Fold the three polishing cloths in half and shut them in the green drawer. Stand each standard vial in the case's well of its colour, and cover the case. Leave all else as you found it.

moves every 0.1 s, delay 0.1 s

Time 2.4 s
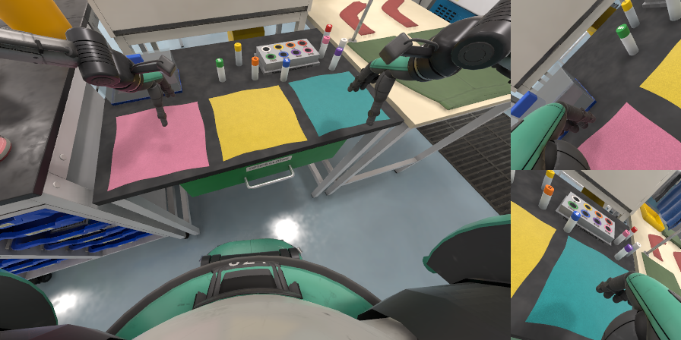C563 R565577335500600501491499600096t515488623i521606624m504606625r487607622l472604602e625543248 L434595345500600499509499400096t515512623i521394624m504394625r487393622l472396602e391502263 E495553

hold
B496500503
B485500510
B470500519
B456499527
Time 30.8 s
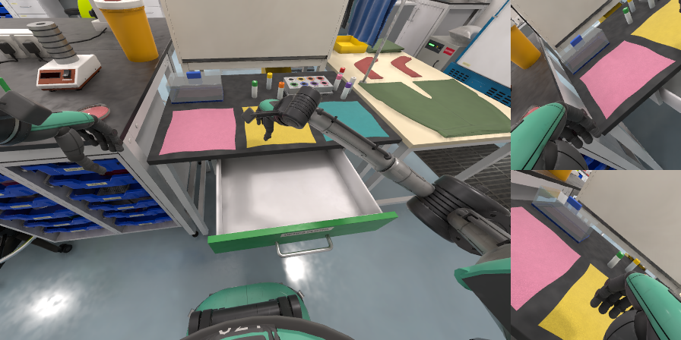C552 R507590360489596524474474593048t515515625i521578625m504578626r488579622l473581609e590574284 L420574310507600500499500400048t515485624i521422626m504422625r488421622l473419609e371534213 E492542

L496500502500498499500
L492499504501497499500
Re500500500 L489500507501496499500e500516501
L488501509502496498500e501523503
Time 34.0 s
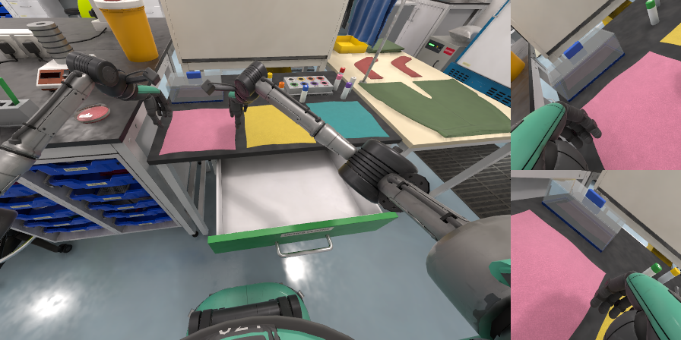C552 R478597383493600502473496596048t515515625i521578625m504578626r488579622l473580609e552565299 L424595373507600501499501400047t515484624i521422626m504422625r488421622l473419609e400564267 E492542

R483511519497500500500 L496521526
R488509514498500500500 L497516519
R494505508 L499509510
hold
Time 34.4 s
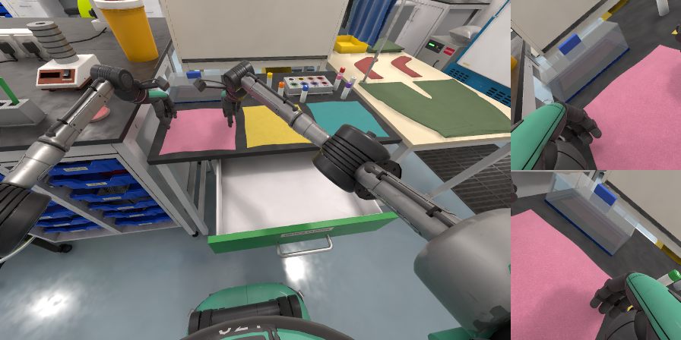C552 R474600388493600499472499596048t515515625i521578625m504578626r488579622l473580609e540559300 L423600380507600501499501400047t515484624i521422626m504422625r488421622l473419609e406563272 E492542

hold
hold
hold
hold
R499502500 L499503501
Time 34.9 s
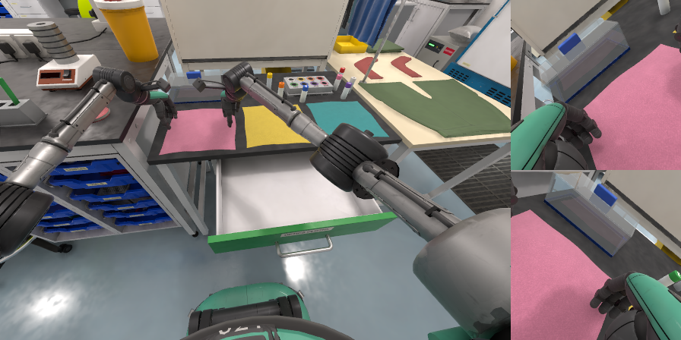C552 R474600388493600500473498596048t515515625i521578625m504578626r488579622l473580609e540559300 L423600380507600502499502400047t515484624i521422626m504422625r488421622l473419609e406564272 E492542

R499504499500501500500 L498507501
R499506499 L499509501
R500506500 L499509502
R500506500 L499508502
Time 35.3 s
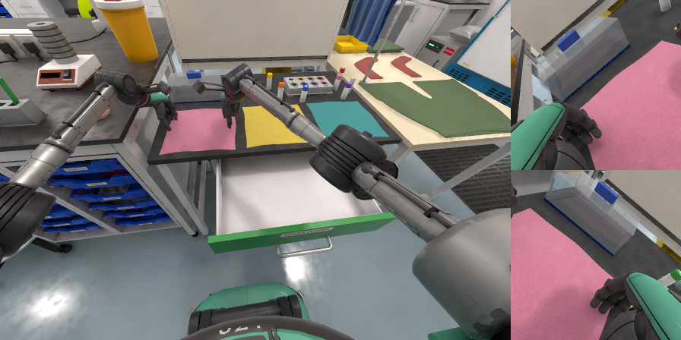C552 R474602388493600500473499596048t515515625i521578625m504578626r488579622l473580609e539560300 L422604381507600502499502400047t515484624i521422626m504422625r488421622l473419609e407564272 E492542

R499505500 L498508501
hold
L500501500
hold
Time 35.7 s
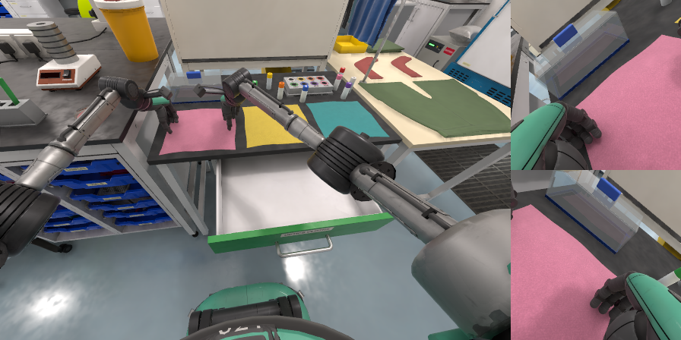C552 R473604388493600500473498596048t515515625i521578625m504578626r488579622l473580609e539560300 L422606381507600502499502400047t515484624i521422626m504422625r488421622l473419609e408565273 E492542

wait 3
R500501500 L500501500
R500503499 L500502500
R500504499 L501503500499500500500
R500503500 L501503500
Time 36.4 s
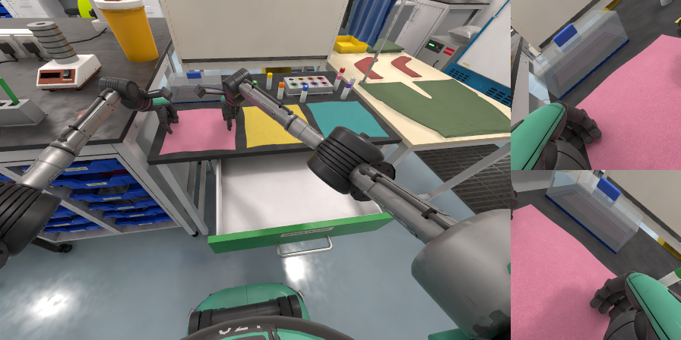C552 R473605388493600500473498596048t515515625i521578625m504578626r488579622l473580609e539561299 L422607381507600502499502400047t515484624i521422626m504422625r488421622l473419609e408565273 E492542

R500503500 L500503500
R500503500 L500503500
R499503499 L500503500
R499503499 L500504499
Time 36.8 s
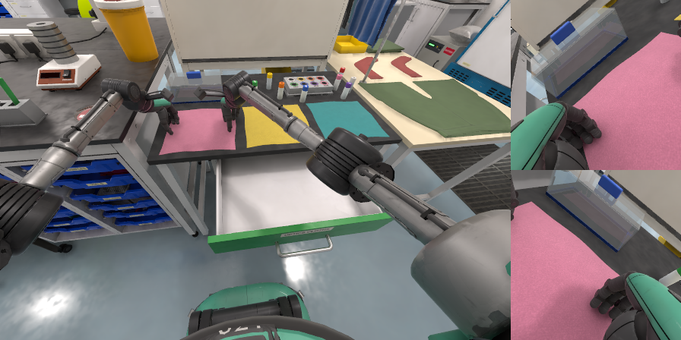C552 R473606388493600500473498596048t515515625i521578625m504578626r488579622l473580609e538561299 L422608382507600501499501400047t515484624i521422626m504422625r488421622l473419609e408565273 E492542

R499504500
R499504500m500499500
Lm500501500
Rt500501500 Lt500501500
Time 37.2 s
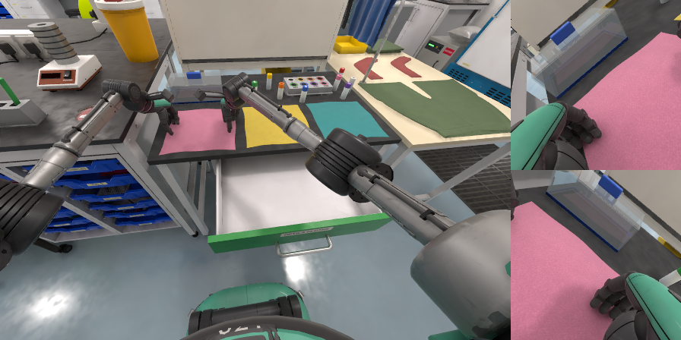C552 R473606389493600500473498596048t515515625i521577625m504578625r488578622l473580609e538561300 L422608382507600501499501400046t515484624i521423625m504422625r488422622l473420609e408565273 E492542

R500504500
hold
Rt500503500i500498500m500498500r500498500l500498500 Lt500499500i500502499m500503500r500503500l500502500
Rt501510499i500495500r500494500l500494500 L500504500t501492499i500505499r500507500l500506500
Rt502521496i500490498m500495499r500494500 L500504500498500500500t502481497i500510498m500505499l500506500
Rt503535490i499483496m500490497r500495500l500495500 Lt503467491i500516497m500509498
Rt503536486i499481495m501486497r500495500l500496500 L500505500t504462485i499521495m501514497r500503500l500504500
R500504498t502521492m500487498r500494500l500494500 Lt502474489m501514497r500505500l500505500
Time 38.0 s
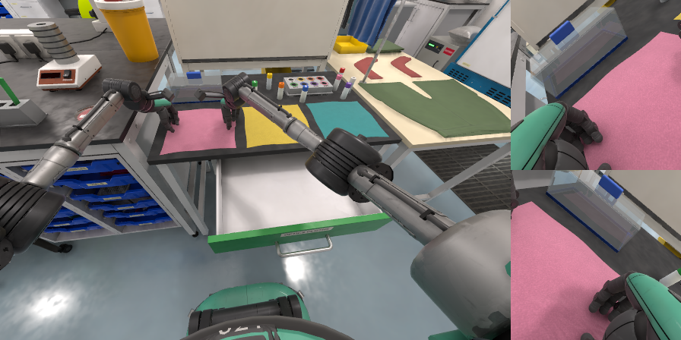C552 R473607388493600500473498596013t517541619i521563623m504574624r488572622l473574609e538561299 L422608382507600501499501400015t517460619i521436623m504425624r488428622l473425609e409565274 E492542

Rt498477508i501510503m500502502r500499500l500499500 Lt498520507i500491503m500498501r500503500l500502500
Rt498478509i501509503m500505502r500498500l500499500 Lt497528510i501489503m499499503r499500500
R500504499t498476507i501510503m500504502r500499500l500502500 L499503498r500500499
Rt499488502m500504502 L499504499
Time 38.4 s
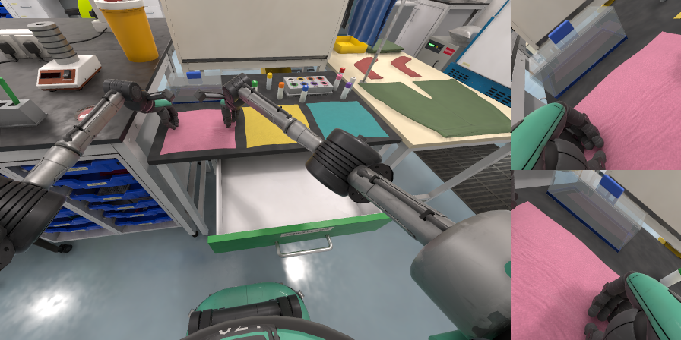C552 R473607388493600501473498596020t516533623i521567625m504568624r488569622l473571609e538561300 L422608382507600501499501400025t515472623i521432625m504431624r487430622l473428609e409565274 E492542

Rt499490502i500501501m500501503r500499500l500499500 Lt500503501i500500501m500500502r500502500l500501500
Rt499492502 L499506500t500496500i500501500m500499501r500505501l500505500
Rt500499501i500499500m500502501r500495500l500495500 Lt501490498i500504499m500501500
Rt500507499i500496499m500501500r500495500l500495500 Lt501485496i500506498m500502499r500504500
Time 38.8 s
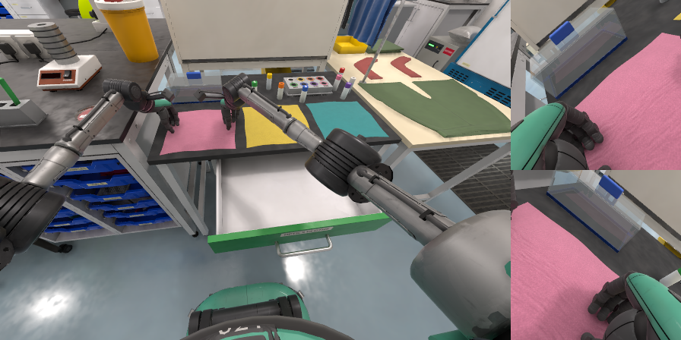C552 R473607389493600501473497596025t515527624i521568626m504567625r488568622l473570609e538561300 L422608382507600501499501400027t515474624i521431625m504432625r487433622l472431609e409565274 E492542

Rt501513497i500493498m500499499 L499506500t501485496i500506499m500503499
Rt502520494i499490497m500496499 Lt502483494i499509498m500505499l500501500
R501505501t502521493i499491498m500495499r500499500l500499500 Lt502486495i499508498m500506499r500501500
R500500500m500495500r500499500l500498500 L499501500500500500500t499511504i500496501m500498501r501500500
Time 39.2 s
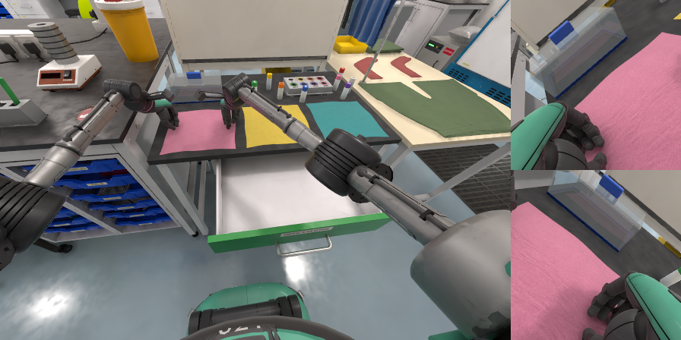C552 R473607388493600500473498596002t517545619i520558623m504566623r488564622l473566609e538561299 L422608382507600501499501400000t517452618i520441623m504433623r487436622l472433609e409565274 E492542

Rt500506498i500496499r500498500 Lt499507504i500499501m500501501r500502500l500502500
R500500499500500500500i500495499m500495500r500497500l500497500 Lt500497499i500505499m500503500r500503500l500503500
Rt501505499i500494499m500496500r500497500l500497500 Lt502484493i500510497m500505499
R500501500t501506498i500494498m500496499r500497500l500497500 L500501500i500509498m500505499r500502500l500502500
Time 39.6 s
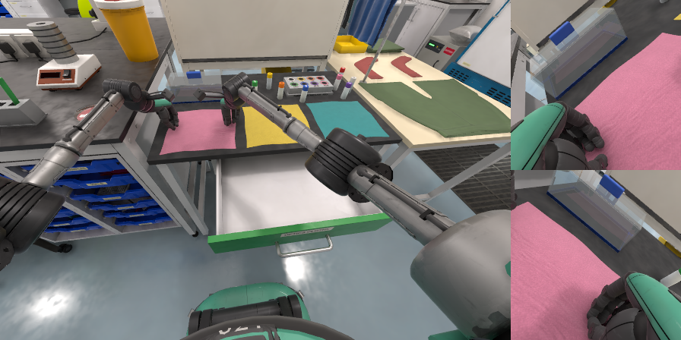C552 R473607388493600500473498596000t516548619i521558623m504561624r488561622l473563609e538561299 L422608382507600501499501400002t516456620i520442623m504435624r487438622l472436609e409565273 E492542

Rt499480506i500508502m500505502r500506500l499506500 L500501500t499519505i501491503m500499502r500495500l500496500
Rm500507502 Li500492502m500496503r500495500l500495500
Rm500508503r500506500l500506500
Rm500508502 Li500496500m500495502
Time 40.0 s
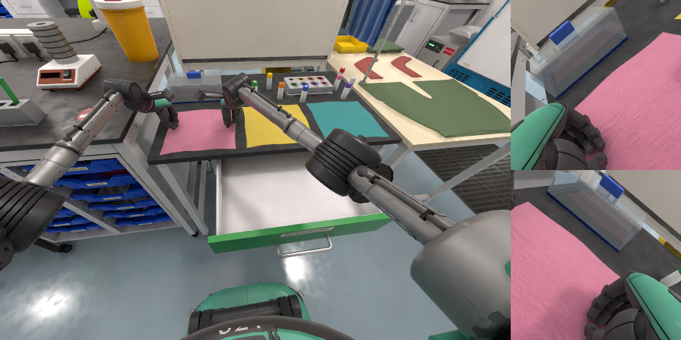C552 R473606388493600501473498596017t516532624i521565625m504564625r488566622l472568609e538561299 L422608382507600501499501400018t516469624i521435625m504437625r487434622l472432609e409565274 E492542

Rt499494501m500506502 Lt499504501m500495502
Rt499494501
Rt499497501i500499500r500499500l500499500 Lt499502501m500496502r500501500l500501500
Rt500501500m500501501r500495500l500495500 Lt499500500m500499501r500504500l500504500
Rt500508498i500495499m500499500r500494500l500494500 L500503500t501490497i500504499m500502499r500506500l500506500
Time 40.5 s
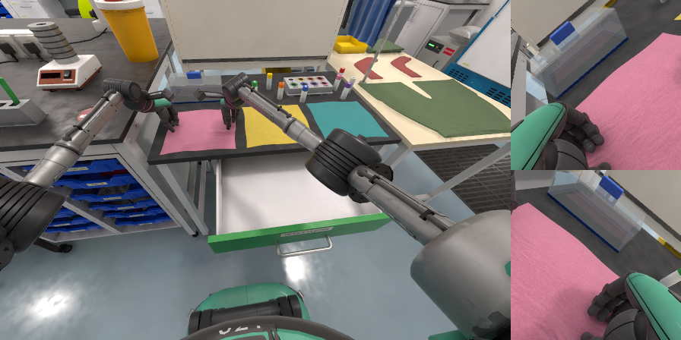C552 R473606388493600501473498596021t515530624i521565626m504566625r488566622l473568609e538561299 L422608382507600501499501400020t515470624i521434625m504436625r487434622l472432609e409565274 E492542

R500504501t501515496i500492498m500496499r500495500l500495500 L500504500t502481494i500509498m500505498
Rt501516495i500492498 Lt502478492i500511497m500506498
Rt501509497r500498500l500498500 Lt501486495
Rt499490503i500504501m500501501r500501500l500501500 L500503499t500495498r500501500l500502500
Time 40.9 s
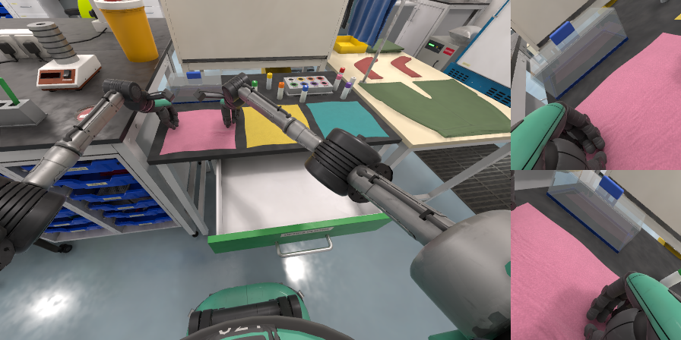C552 R473607389493600501473497596001t516545620i521557624m504564624r488560622l473562609e538561299 L422608382507600501499501400000t517452618i521442623m504439623r487440622l472438609e409565274 E492542

Rm500500501 L501504499t499516506i500494502m500497502r500499500l500499500
R501504499t499494502i500502501m500501501r500499500l500499500 Lt499508504i500498501m500499501r500502500l500502500
Rt500499501m500499501r500496500l499497500 Lt499510505i500497502m500496502r500503500l500504500
Rt500502501i500497501m500496501r500495500l499495500 Lt499501502i500501501r500505500l500506500
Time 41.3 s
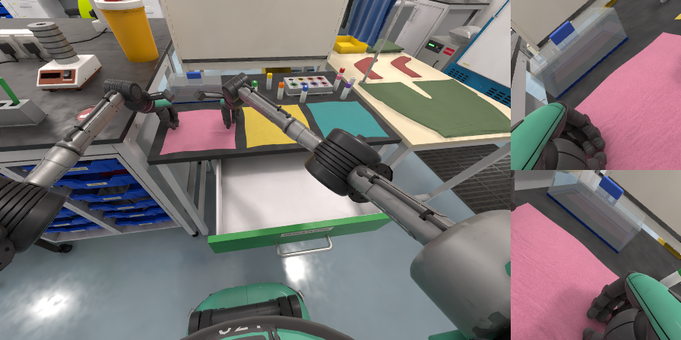C552 R473607389493600501473497596012t515536623i521560625m504565625r488560622l473562609e538561299 L422608383507600502499502400006t516460623i521439624m504439624r487440622l472439609e409565274 E492542

Ri500497501r500494500l500495500 Lt499500502i500502501r500505500l500506500
Rt500503500i500496500m500501500r500494500l500494500 Lt499499501i500504500r500505500l500506500
R500506499t500504500i500494500r500494500l500494500 L500505500t500498501i500505500r500505500l500506500
Rt500504500i500494500r500494500l500494500 Lt500497501i500505500r500505500l500506500
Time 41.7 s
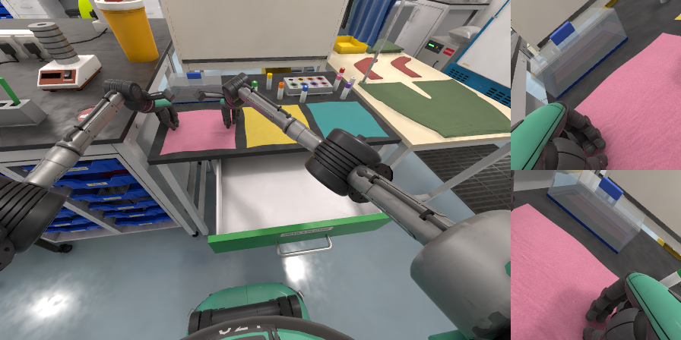C552 R473606389493600501473497596008t515538624i521556626m504565625r488552622l472555610e538561300 L422608382507600501499501400003t515458624i521442625m504438624r487447622l472447610e409565274 E492542

Rt500504500i500494500r500495500l500494500 Lt500496500i500505500r500506500
R500505501t500505500i500493498 L500505501t500496500i500505500
Rt500506500 Lt500496499i500506499
Li500507499
